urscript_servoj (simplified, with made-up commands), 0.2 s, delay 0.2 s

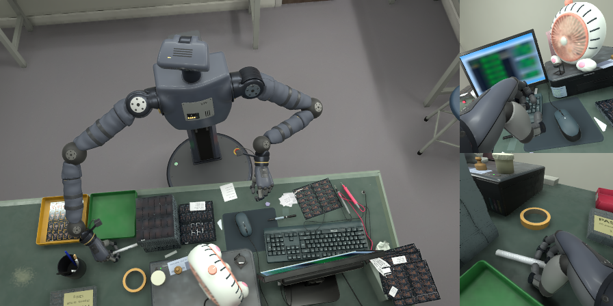R joints 52 67 -86 59 158 -40 -50, 528 -463 762, -4 53 -85, 100 10 1, 2, tips 18 33 107, 19 56 109, 7 45 63, -10 43 56, -22 41 51. L joints 17 57 -42 140 2 -62 84, 462 159 927, 40 -35 -85, -92 -14 -37, 9, tips 18 -30 107, 18 -64 108, 7 -44 74, -10 -40 66, -21 -39 59. Torso joints 679. Base. Camera 1017 -13 2531, -43 6 -90, 20 98 -3
right: servoj([0.9076, 1.1753, -1.5044, 1.0212, 2.7510, -0.7065, -0.8799])
right: rq_move(249)
right: set_thumb([0.018, 0.033, 0.107])
right: set_index([0.019, 0.056, 0.109])
right: set_middle([0.007, 0.045, 0.063])
right: set_ring([-0.010, 0.043, 0.056])
right: set_little([-0.022, 0.041, 0.051])
left: servoj([0.2880, 0.9895, -0.7379, 2.4460, 0.0291, -1.0864, 1.4693])
left: rq_move(232)
left: set_thumb([0.018, -0.030, 0.107])
left: set_index([0.018, -0.064, 0.108])
left: set_middle([0.007, -0.044, 0.074])
left: set_ring([-0.010, -0.040, 0.066])
left: set_little([-0.021, -0.039, 0.059])
set_torso([0.679])
set_base([0.000, 0.000, 0.0000])

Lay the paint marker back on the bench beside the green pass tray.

right: servoj([0.9050, 1.1722, -1.5040, 1.0162, 2.7510, -0.7085, -0.8809])
right: rq_move(246)
right: set_thumb([0.018, 0.031, 0.107])
right: set_index([0.020, 0.058, 0.109])
right: set_little([-0.021, 0.042, 0.052])
left: servoj([0.2905, 0.9873, -0.7386, 2.4449, 0.0310, -1.0883, 1.4673])
left: rq_move(233)
set_base([0.000, 0.000, 0.0001])
